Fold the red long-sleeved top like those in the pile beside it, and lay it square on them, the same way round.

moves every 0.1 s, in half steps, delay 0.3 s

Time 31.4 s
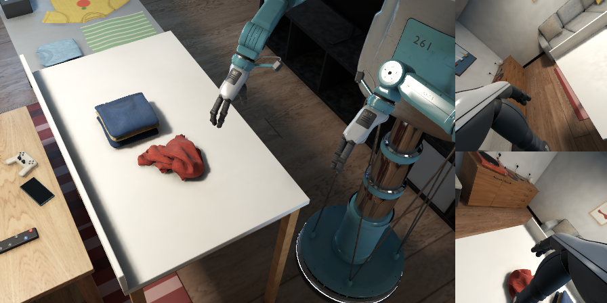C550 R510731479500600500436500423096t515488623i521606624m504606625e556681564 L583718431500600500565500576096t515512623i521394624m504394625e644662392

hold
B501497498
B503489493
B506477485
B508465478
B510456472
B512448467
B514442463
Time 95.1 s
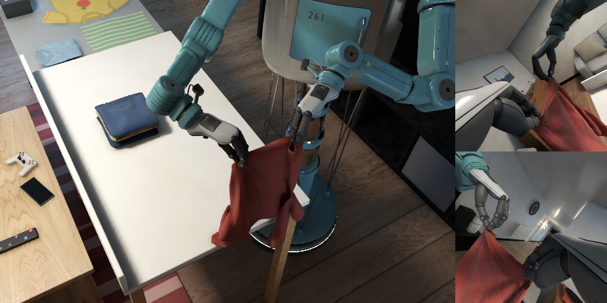C550 R514703412545588482570453446000t512544622i522552624m503555624e490683498 L550703430479591464546542578000t515456622i522446625m505445625e640696466

B469466499
B470468499
B477476500
B489489500
hold
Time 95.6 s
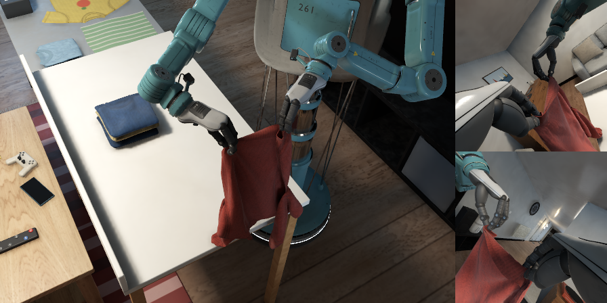C550 R506703424545588482570453446000t512544622i522552624m503555624e482683510 L541703442479591464546542578000t515456622i522446625m505445625e632696478

hold
hold
hold
hold
hold
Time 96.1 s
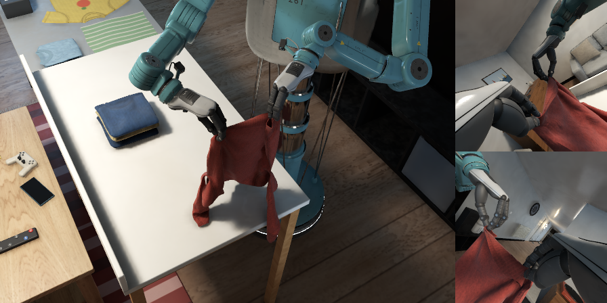C550 R502703431545588482570453446000t512544622i522552624m503555624e477683518 L537703449479591464546542578000t515456622i522446625m505445625e628696485

hold
hold
hold
hold
hold
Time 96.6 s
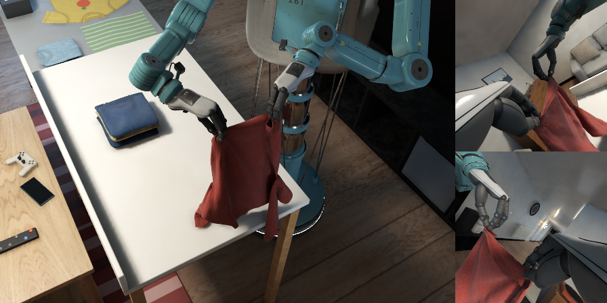C550 R502703431545588482570453446000t512544622i522552624m503555624e477683518 L537703449479591464546542578000t515456622i522446625m505445625e628696485

hold
hold
hold
hold
hold
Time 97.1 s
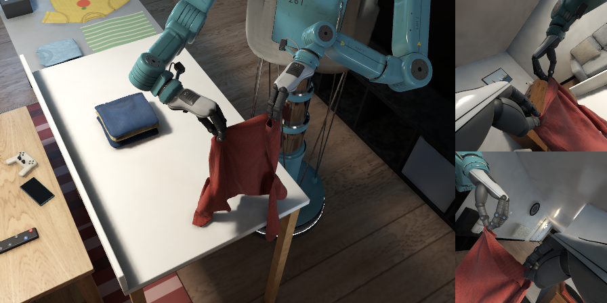C550 R502703431545588482570453446000t512544622i522552624m503555624e477683518 L537703449479591464546542578000t515456622i522446625m505445625e628696485

hold
hold
hold
hold
hold
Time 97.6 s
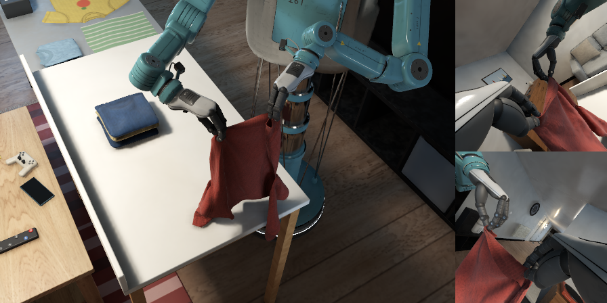C550 R502703431545588482570453446000t512544622i522552624m503555624e477683518 L537703450479591464546542578000t515456622i522446625m505445625e628696485

hold
hold
hold
hold
hold
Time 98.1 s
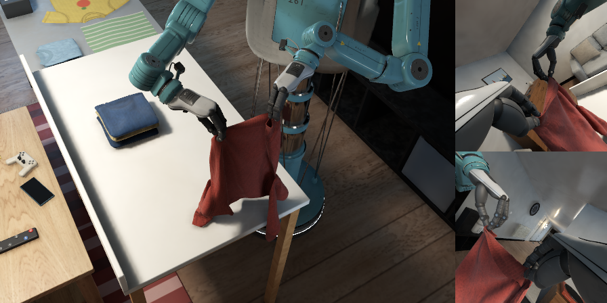C550 R502703431545588482570453446000t512544622i522552624m503555624e477683518 L537703450479591464546542578000t515456622i522446625m505445625e628696485

hold
hold
hold
hold
hold
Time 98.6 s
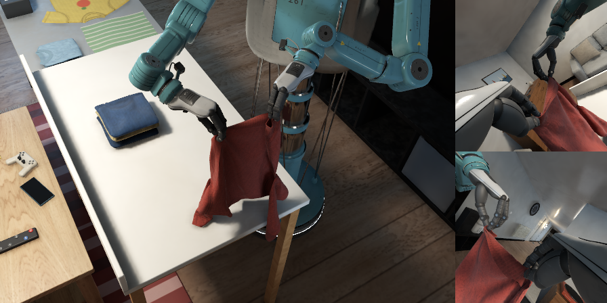C550 R502703431545588482570453446000t512544622i522552624m503555624e477683518 L537703450479591464546542578000t515456622i522446625m505445625e628696485

hold
hold
hold
hold
hold
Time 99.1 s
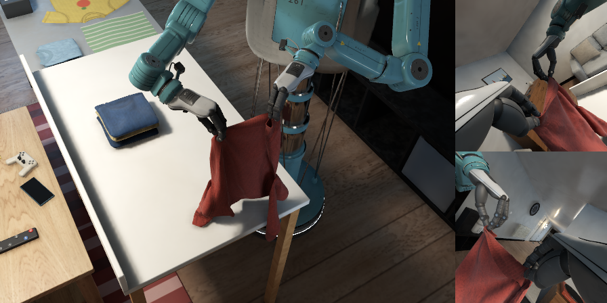C550 R502703431545588482570453446000t512544622i522552624m503555624e477683518 L537703450479591464546542578000t515456622i522446625m505445625e628696485

hold
hold
hold
hold
hold
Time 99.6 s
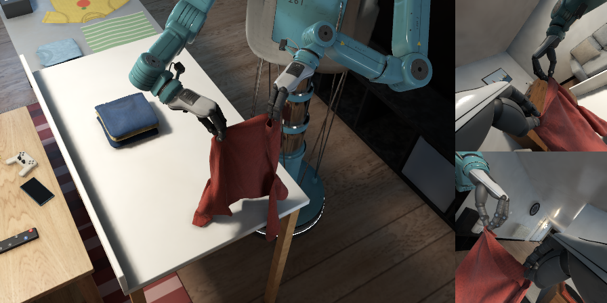C550 R502703431545588482570453446000t512544622i522552624m503555624e477683518 L537703450479591464546542578000t515456622i522446625m505445625e628696485

hold
hold
hold
hold
hold
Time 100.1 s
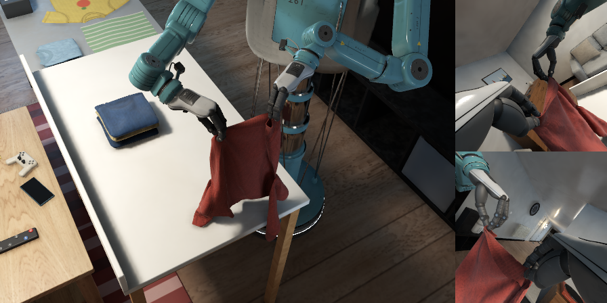C550 R502703431545588482570453446000t512544622i522552624m503555624e477683518 L537703450479591464546542578000t515456622i522446625m505445625e628696485

hold
hold
hold
hold
hold
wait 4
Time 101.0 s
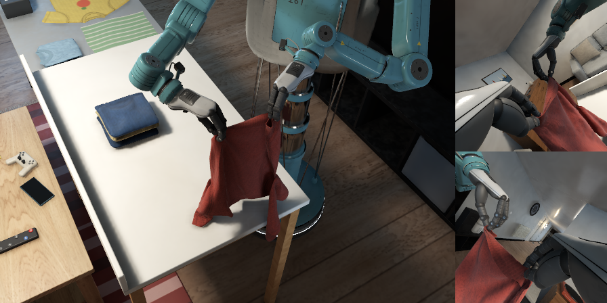C550 R502703431545588482570453446000t512544622i522552624m503555624e477683518 L537703450479591464546542578000t515456622i522446625m505445625e628696485

hold
R500498500e498506499 L500498500e499504498
Re496512499 Le495508495
Re496516499 Le494512492
Re495520497 L500498500e492514490
Re493524496 Le491518487
R500498500e493528496 Le487522486
Re493528494 Le485522486
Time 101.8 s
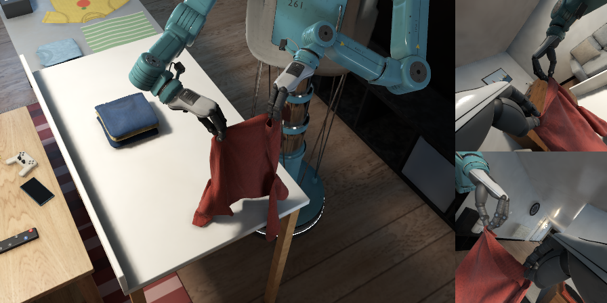C550 R502703431545588482570453446000t512544622i522552624m503555624e477685518 L537703450479591464546542578000t515456622i522446625m505445625e627698484

Re494528492 Le486522484
Re494528492 Le486522484
Re492530492 Le484522483
Re492528492 Le484522483
Re494526492 Le483520485
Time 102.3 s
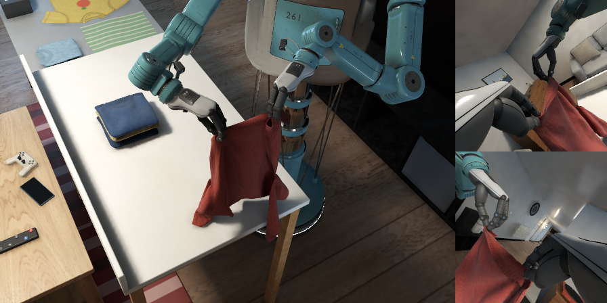C550 R502703431545588482570453446000t512544622i522552624m503555624e475693516 L537703450479591464546542578000t515456622i522446625m505445625e624703480

Re494524492 Le485518486
R500500500e496520493 L500500500e489516489
R500502500e497516495 Le490512491
Re497512495 L500502500e493508494
Le495506495
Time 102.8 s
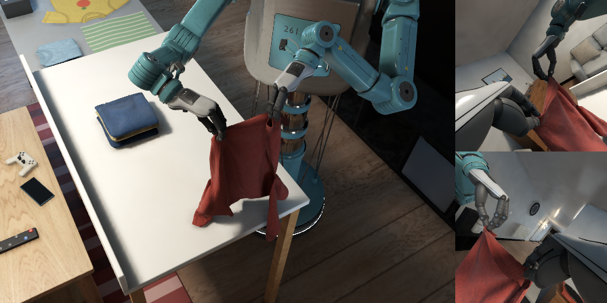C550 R502703431545588482570453446000t512544622i522552624m503555624e473700514 L537703450479591464546542578000t515456622i522446625m505445625e620709476

hold
L500500500
hold
hold
hold
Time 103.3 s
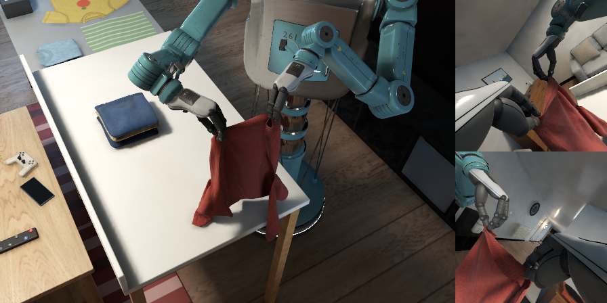C550 R502703431545588482570453446000t512544622i522552624m503555624e472703513 L537703450479591464546542578000t515456622i522446625m505445625e618711474

R497512505501500502500 L497512505502502499500e505494497
R495522511503500503500 L493522512e510490494
R492528514503500503500 L490526514502502499500e507496498
R490530516503502505500 L489526518505504497500
R489532518505502505500 L489530518505506497500
R489532518505500505500 L487532519505504497500
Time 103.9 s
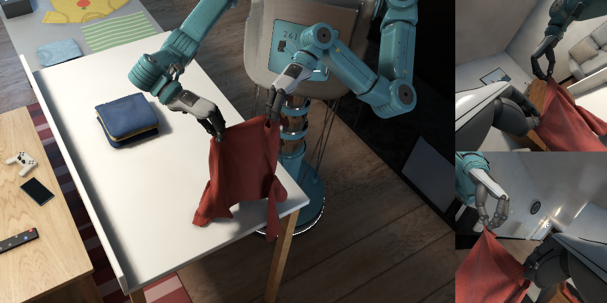C550 R501706433544588484571455445000t512544622i522552624m503555624e472704514 L536706451479591465547541578000t515456622i522446625m505445625e619710474

R489534518505500505500 L486534521505504497500
R488536520505502505500 L486534523505504497500
R487536524505502505500 L485534525505506497500
R485536525503500505500 L484536527505506497500
R483536526503500505500 L484536527505506497500
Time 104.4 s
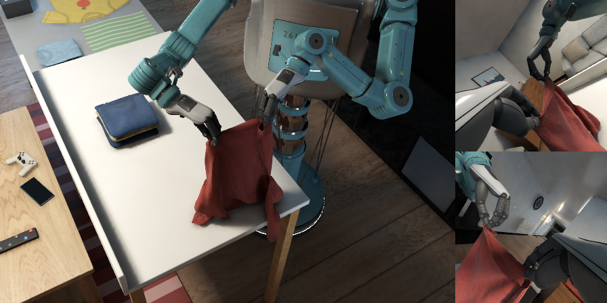C550 R498713437540591486572460443000t512544622i522552624m503555624e470709518 L533713456480593469551537578000t515456622i522446625m505445625e618713476

R484538529503502503500 L482538528507506498500
R483538531503502503500 L482538530507508498500
R481538532503502505500 L481538532505508497500
R480538534503502505500 L480540536505508497500
R480540536503502505500 L480540536507508498500e489514511
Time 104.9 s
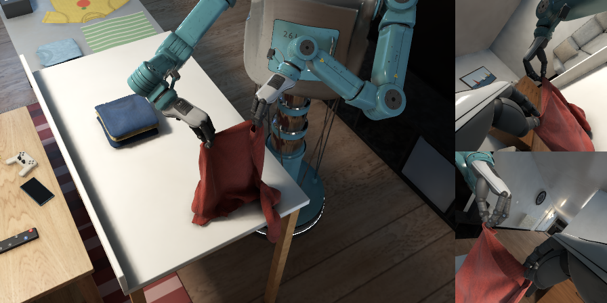C550 R494724445536593489573465441000t513544622i522552624m503555624e466715525 L528724464481595476556531577000t515456622i522446625m505445625e616718479

R479540538503502505500 L480540536507508498500e489512511
R479540538503500505500 L478540537507508498500
R477540539503500505500 L477540539507508498500
R476540541503502505500 L477542539507508496500
R476540541503502505500 L477540539507508498500
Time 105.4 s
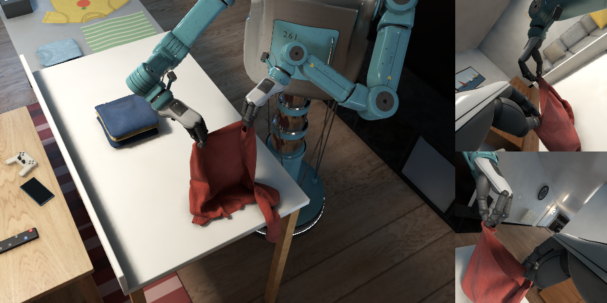C550 R488735454531595490573470439000t513545622i522552624m503555624e463722536 L523734473482597482563526574000t515456622i522446625m505445625e613722482

R479540540503502505500 L477540539507508498500
R479542540503502505500 L477540539507508498500
R476540541503502505500 L477542539507510498500
R476540541505502505500 L477542539505510497500
R477542539505502505500 L477542539505508497500e484506512
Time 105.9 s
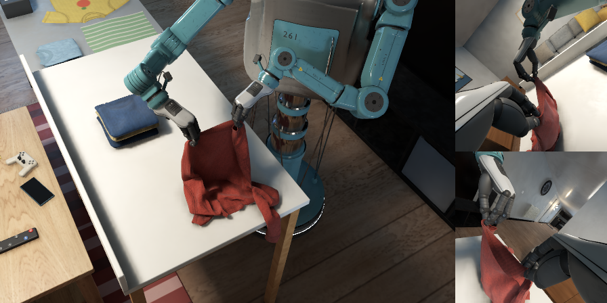C550 R482746465527596492573474437000t513545622i522552624m503555624e460726547 L516745484483598489568519570000t515456622i522446625m505445625e609727488

R479542538503502505500 L477540539507508498500m500513493e484492500
R480540536503502505500 L478540537507510498500e485480488
R480540536503502505500 L478540536507512498500e482480489
R480540536502504507500 L480540534507512496500e484492500
R480540536502504507500 L480540534507512496500e484504512
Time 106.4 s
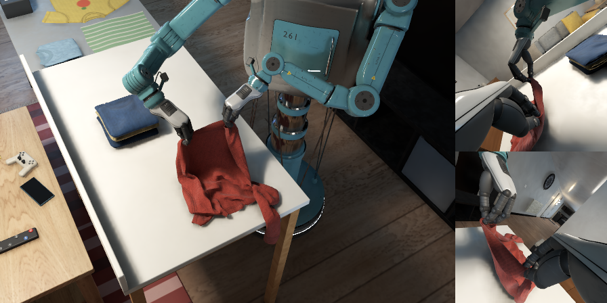C550 R476757476522597494573479435000t513545622i522553624m504555624e458729559 L510757495485599496574514565000t515456622i522446625m505445625e605729491

R480538534505504505500 L480538534505512497500e485508517
R481538532505504505500 L481538532505512497500
R481536532502504507500 L481536532505512497500e487516525
R483536531502502507500 L482536530505510497500
R484534529503502505500 L482532530504510499500
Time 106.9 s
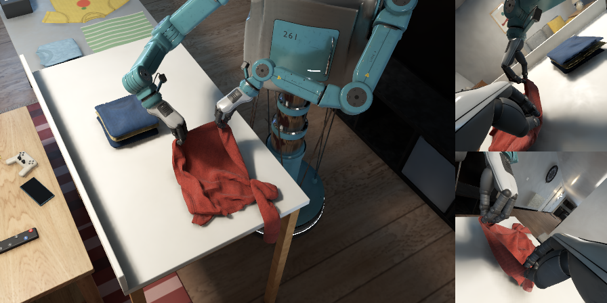C550 R470767485517598496572485432000t513545622i522553624m504555624e457730569 L505767504488599502582508557000t515456622i522446625m505445625e600727492

R484532529503504505500 L482532528504510499500
R484532527503504505500 L483532526504510499500
R485530525503502505500 L485530525505508497500
R485528525501502504500 L485528525505508497500
R486526523501502504500 L487526524502508499500
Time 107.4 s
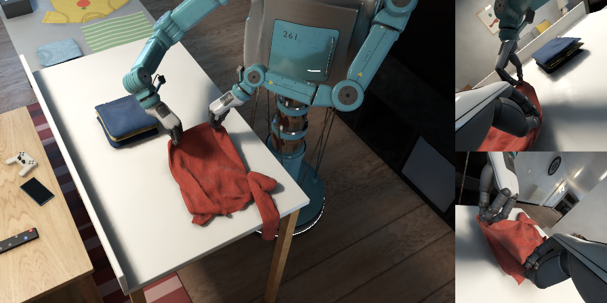C550 R465777493512599498570490429000t513545622i522553624m504555624e457730577 L500777512491599508587504549000t515456622i522446625m505445625e596730498

R488524522501502504500 L488524522502508499500
R489522518503502503500 L488522520504506499500
R490520516503502503500 L489520518504506499500
R493512511 L493512511
hold
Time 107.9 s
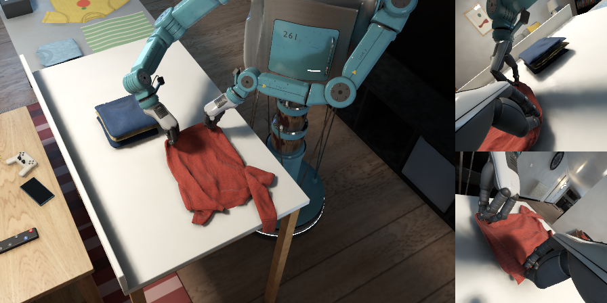C550 R462784500508600499569494428000t513545622i522553625m504555624e458730582 L496784518494599511590501543000t515456622i522446625m505445625e592731503

hold
hold
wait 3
Le493484486
L499500502e486466469
Le479456463
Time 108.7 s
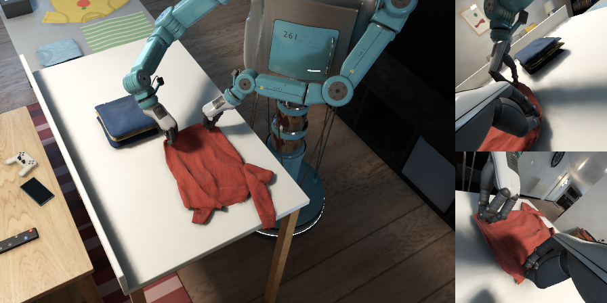C550 R460786502507600500569495428000t513545622i522553625m504555624e458730583 L495786520494599513591500541000t515456622i522446625m505445625e591732504

Le478452467
R500500500 Le477450471
R498502499 L500500500e479460480
R496502499 L496502499
R492502498 L492502498
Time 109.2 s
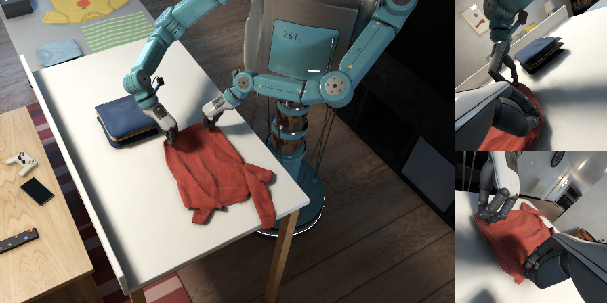C550 R460786501507600500569495428000t513545622i522553625m504555624e458730583 L495786521494599513591500541000t515456622i522446625m505445625e587723498

R488502497 L490502497
R488504497 L488504499
R486506496 L486504498
R486506496 L488504497
R488504497 L488504497
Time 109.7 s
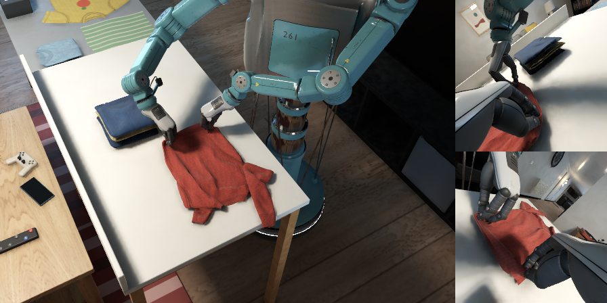C550 R459787501507600500569495428000t513545622i522553625m504555624e458730582 L493787520494599513591500541000t515456622i522446625m505445625e584718496

R491502495 L488504497
R490504497 L490502497
R492504498 L494502498
hold
hold
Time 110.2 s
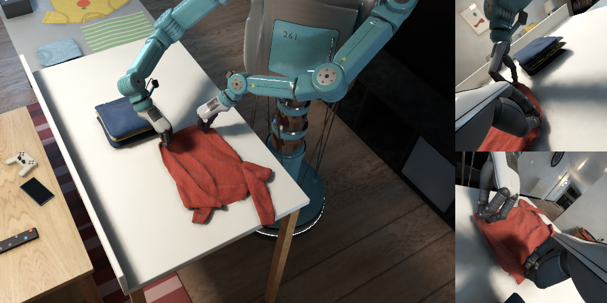C550 R456788500507600500569495428000t513545622i522553625m504555624e458730580 L490788519494599513591500541000t515456622i522446625m505445625e581718498

hold
Rt507530483i497479489m501488495 Lt505469482m500512493
Rt505520491i498486493m501492497 Lt503479490i497517492m500508496
Rt503502499i499498498m501498499 Lt501496499i498505498m500501499
Rt502492502i499504500m501502500 Lt501506502i501498500m500498500
Rt502491503i498504501m501502501 Lt503508502i504498500m500499500
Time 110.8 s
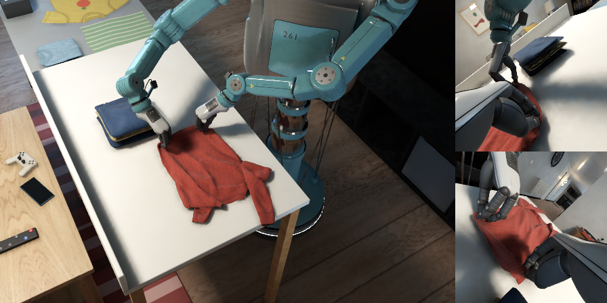C550 R455788500507600500569495428000t513545622i522553625m503555624e458730580 L489788519494599513591500541000t515456622i522446625m504445625e580718499

Rt503491502i498503501 Lt502507502m500499500
Rt501492501i499505501m500504501 Lt501507501i501496500m500497500
Rt500496500 Lt500504500i500497500
Ri501502500 Lt500502500
hold
